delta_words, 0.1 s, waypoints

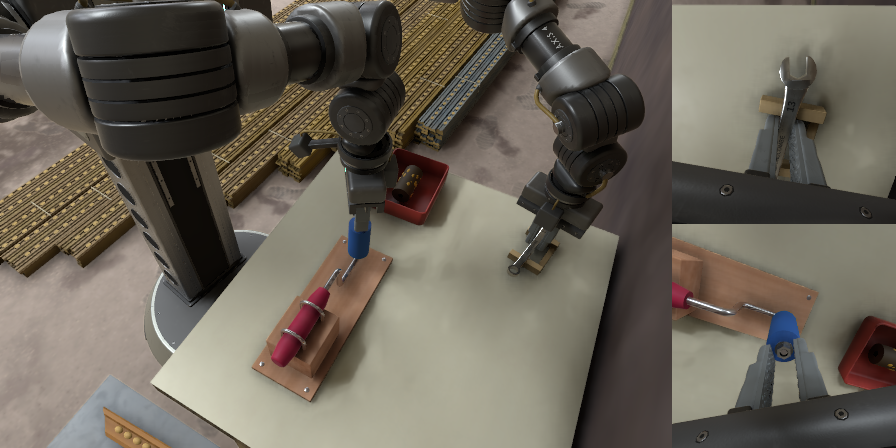R 37 550 444, 0 100 0, -6 0 100, 20. L 357 662 483, 0 100 0, 74 0 -67, 12. Base. Camera 682, 0 79 62, 100 0 0

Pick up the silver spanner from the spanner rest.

R near 1 ccw 32 L left 1 up 17 tipaway 0 close 12 B501500500
